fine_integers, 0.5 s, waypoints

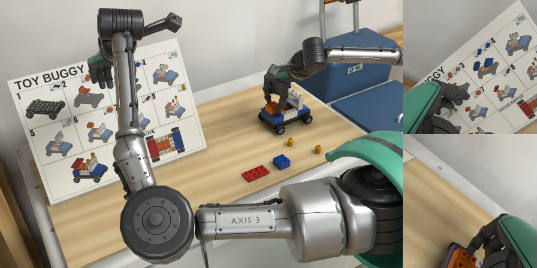R 587 -20 88, 0 2 -100, 100 1 0, 14, tips 15 27 124, 16 67 125, 7 45 62, -10 42 56, -22 42 51. L 541 407 284, 0 0 -100, -100 0 0, 96, tips 15 12 123, 21 -106 124, 4 -106 125, -13 -107 122, -28 -104 102. Base. Camera -209 610 759, 71 -36 -61, -47 -88 -3
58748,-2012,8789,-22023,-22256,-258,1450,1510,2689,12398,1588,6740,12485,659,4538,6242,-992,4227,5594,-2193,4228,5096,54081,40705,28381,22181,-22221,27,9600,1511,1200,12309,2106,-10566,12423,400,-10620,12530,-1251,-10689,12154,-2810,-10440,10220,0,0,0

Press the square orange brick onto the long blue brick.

58753,-2064,7583,-22025,-22249,-217,53,1728,4956,11655,1818,4581,11747,662,4461,6291,-1041,4178,5654,-2158,4229,5082,54114,40708,28378,22228,-22222,65,9600,1511,1200,12309,2106,-10566,12423,400,-10620,12530,-1251,-10689,12154,-2810,-10440,10220,-36,12,1
